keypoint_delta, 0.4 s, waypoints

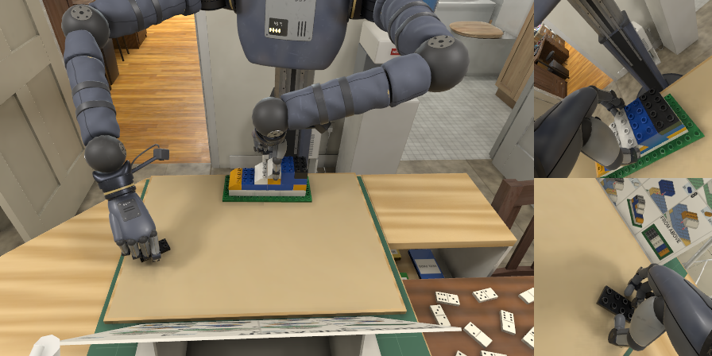R -239 601 464, 0 100 0, 54 0 -84, 19, tips 17 23 106, 17 70 107, 6 43 74, -10 40 66, -21 39 59. L 29 526 668, 0 100 -1, 0 -1 -100, 57, tips 16 -11 124, 24 -83 125, 6 -83 124, -10 -42 56, -22 -41 51. Base. Camera 618, 1 65 76, 100 -2 0

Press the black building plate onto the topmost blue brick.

R499501497498501505503501498t500500500i500500500m500500500r500500500l500500500 L500504498501501515501500486t503458489i498522497m499520496r500500500l500500500 B500500500
